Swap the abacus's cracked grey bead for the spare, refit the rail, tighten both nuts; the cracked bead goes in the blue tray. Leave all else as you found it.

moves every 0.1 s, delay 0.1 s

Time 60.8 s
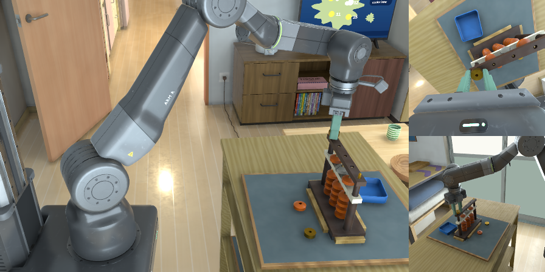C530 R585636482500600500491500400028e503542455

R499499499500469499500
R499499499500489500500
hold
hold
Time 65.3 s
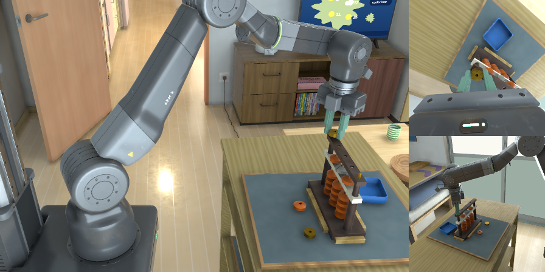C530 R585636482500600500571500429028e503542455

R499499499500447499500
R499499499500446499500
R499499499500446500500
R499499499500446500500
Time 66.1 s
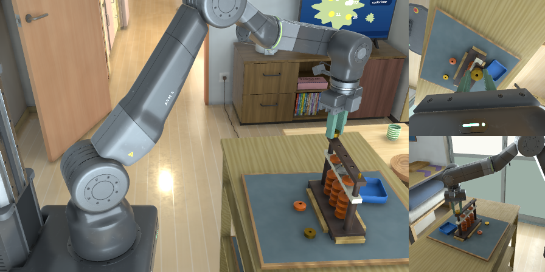C530 R586635482500600500566500575028e503542455

R498499499500446500500
R498499499500446500500
R498499499501446500500
R498499499501446500500
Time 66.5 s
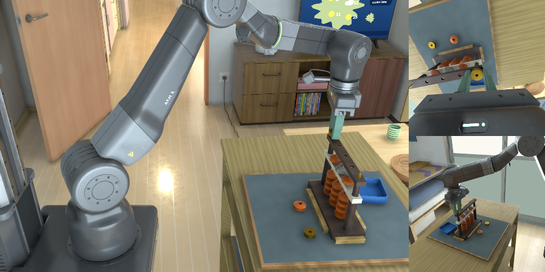C530 R586635482500600500488500599028e503542455

R498499499500445500500
R498499499500445500500
R498499499500446500500
R499499498500446500500
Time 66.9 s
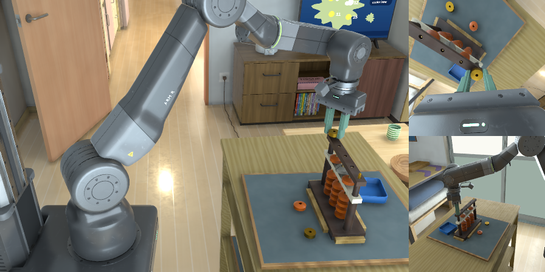C530 R585635482500600500418500558028e503542455

R499499498500446500500
R499499499500446500500
R499499499500446500500
R499499499500446500500
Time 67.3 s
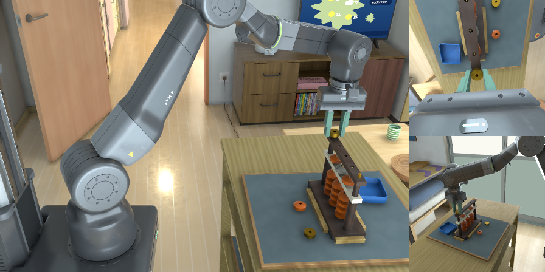C530 R585635482500600500402500478028e504542455

R499498499500446499500
R499498499500445499500
R499498499500445500500
R499498499500446500500
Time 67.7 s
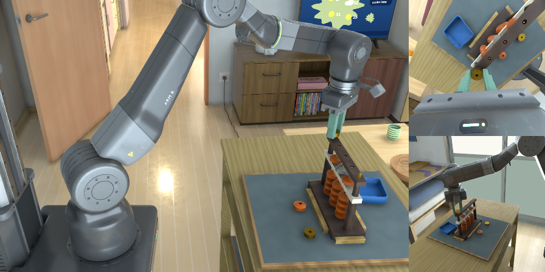C530 R585635482500600500451500413028e503542455

R499498499500446500500
R499498499500450500500
R499498499501469500500
R499498499501489500500
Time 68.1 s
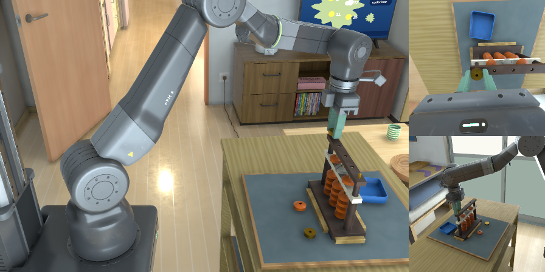C530 R585635482500600500524500403028e503542455

hold
hold
R498490499
R494481498500502499500
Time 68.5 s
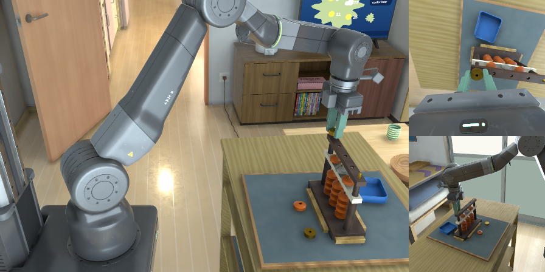C530 R585634482499600500529500404028e503541455

R478480497500509499500
R462487497500517500500
R455498497500523500500
R457511496500526501500
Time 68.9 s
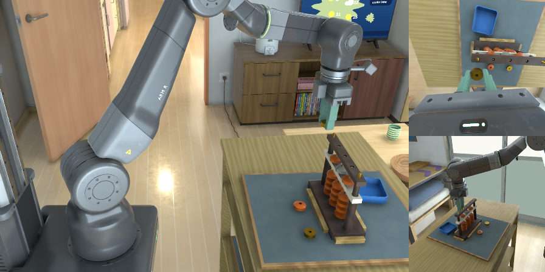C530 R574628481501600500510500401028e491533451

R466526497500529501500
R475538498500532500500
R483545498500534500500
R489547498500535500500
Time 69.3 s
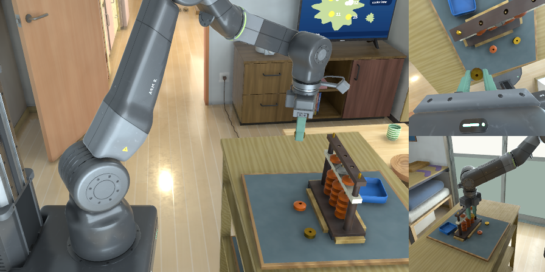C530 R560641481500600500464500407028e489532453

R494548499500533500500
R496548499501531500500
R498547499501530500500
R499544499500527500500
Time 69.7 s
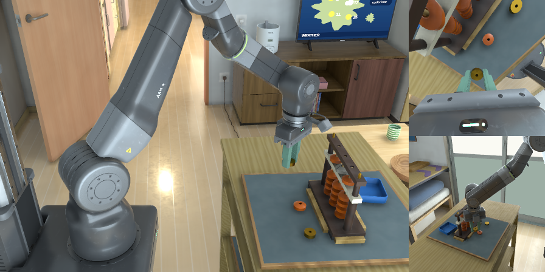C530 R558663480500600500424500435028e498540459

R499535500500520500500
R498525499500514500500
R498517499
R499512499500502499513
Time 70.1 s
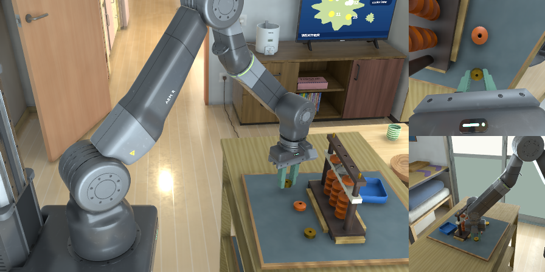C530 R558678480500600500409500459028e504546463

R500506499
hold
hold
hold
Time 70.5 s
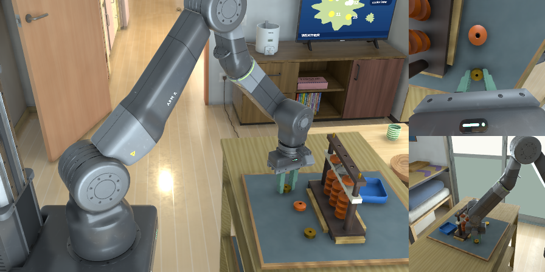C530 R558680480500600500408500460032e505547464

hold
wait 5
R500499499
hold
hold
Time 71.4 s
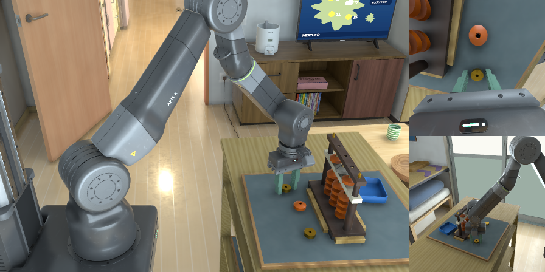C530 R558680480501600500409500460041e505547464

hold
R499488500
R499475499
R499461499
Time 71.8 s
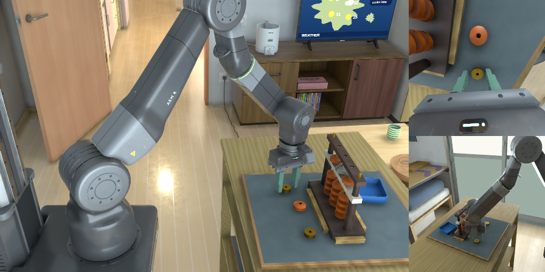C530 R558675480501600500409501460041e502544462

R499453499
R500448498
R502448497
R505448495
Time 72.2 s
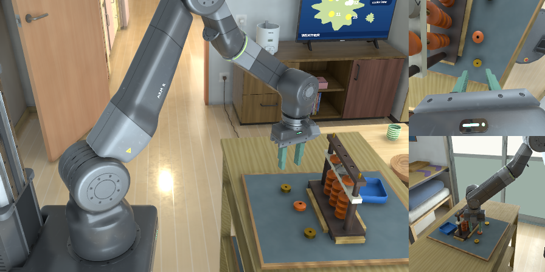C530 R559653480501600500409501460041e492535455

R508449493500500501504
R514452489500504501500
R520457484500509500500
R528470477500513500500
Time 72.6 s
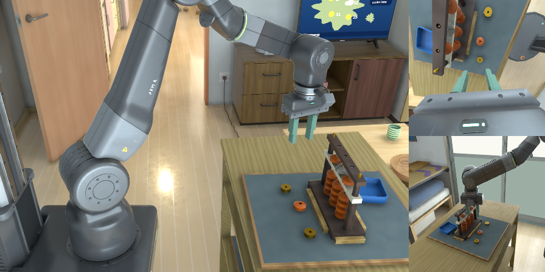C530 R565632475500600500406500466041e488530448

R536482472500516500500
R539494470500519500500
R537501471500519500500
R528505478500511500500
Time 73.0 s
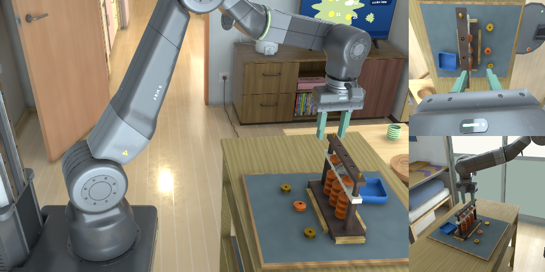C530 R582628463500600501400500492045e498535445

R517506486
R508503493
hold
hold
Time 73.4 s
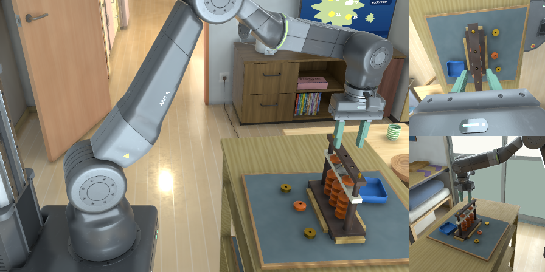C530 R587630459500600500400500495045e502537444

hold
hold
R499506500500501500491
R499513501
R499517501
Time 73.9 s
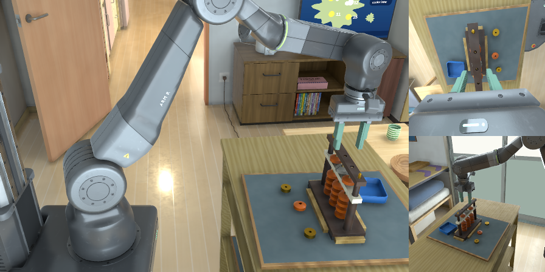C530 R587633459500600500400500496045e503538444

R498516500
R498513499
R499510499
R499506499
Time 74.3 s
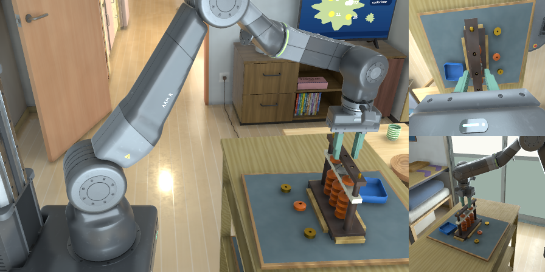C530 R586639459500600500400500496036e505539445

hold
hold
R499499500500500499482
hold
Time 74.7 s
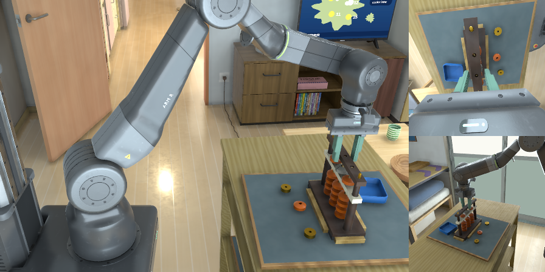C530 R586640459500600500400500496036e505539445

hold
hold
hold
hold
R499499499500500500493
R499499499500500500504
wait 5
R499493499
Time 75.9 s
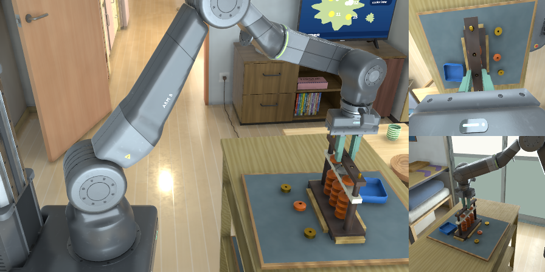C530 R586640459500600500400500496022e505539445

R499488499
R499486500
R499486500
R499487499
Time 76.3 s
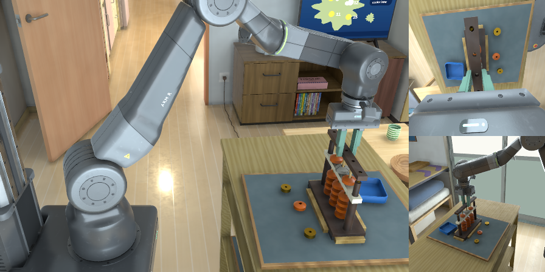C530 R586635460500600500400500496022e503538445

R499488499
hold
hold
R499499499
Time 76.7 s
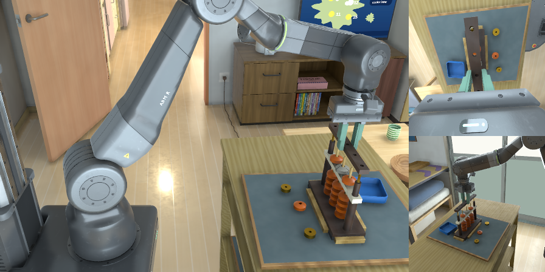C530 R586632459500600500400500496022e502537444

hold
R499497499
R495491498
R489485496
R475486490
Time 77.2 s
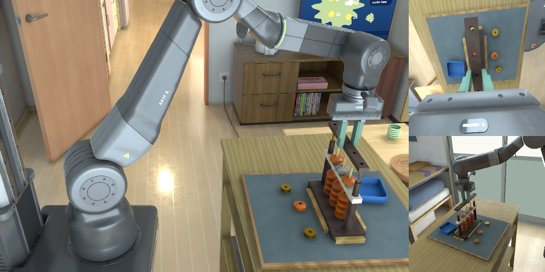C530 R584628459500600500400500496022e499535443

R461491485
R454496482
R454501482
R457510483
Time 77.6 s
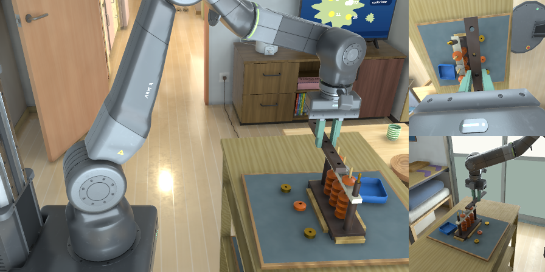C530 R566627452501600500400501496022e484526438

R460519485
R466530487
R474538490
R482543493
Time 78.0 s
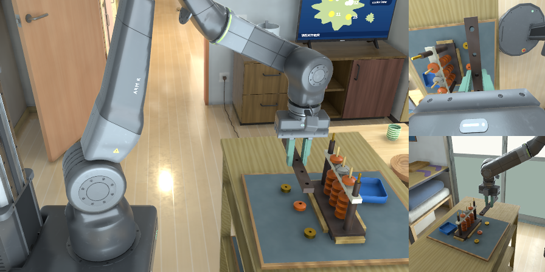C530 R551640446500600500400500496022e479524436

R487545495
R492547497
R495547498500499500500
R498547499
